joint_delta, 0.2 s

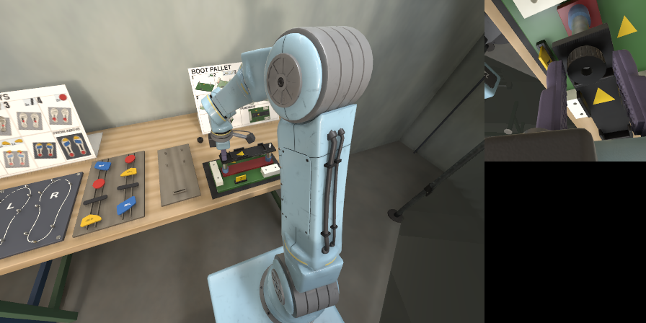R joints 6 16 17 114 -22 60 -81, 474 62 984, 0 0 -100, 98 -18 0, 35. Torso joints 460. Camera 15 158 1448, 65 -23 -73, -34 -94 0

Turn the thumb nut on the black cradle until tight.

R546502545502483501261500
